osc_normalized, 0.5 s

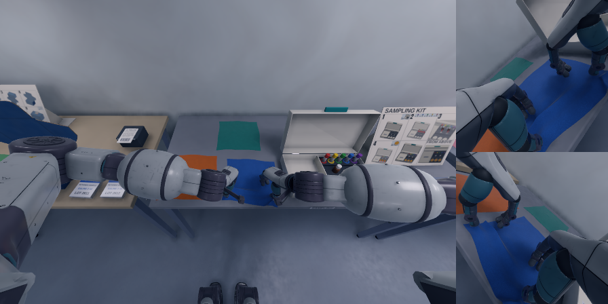R 451 -185 33, 0 0 -100, 94 35 0, 44, tips 21 26 153, 30 90 155, 6 90 155. L 455 -7 33, 0 1 -100, -94 34 1, 44, tips 22 -25 153, 30 -90 155, 5 -90 154. Base. Head 0 50. Camera 134 0 672, 64 0 -77, 0 -100 0

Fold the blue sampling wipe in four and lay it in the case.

[0.318, -0.002, 0.141, 0.000, 0.012, 0.001, 0.26, 0.000, 0.000, 0.000, 0.000, 0.000, 0.000, 0.000, 0.000, 0.000, 0.309, 0.017, 0.153, -0.016, -0.002, 0.000, 0.26, 0.000, 0.000, 0.000, 0.000, 0.000, 0.000, 0.000, 0.000, 0.000, 0.000, 0.000, 0.000, 0.000, 0.000]
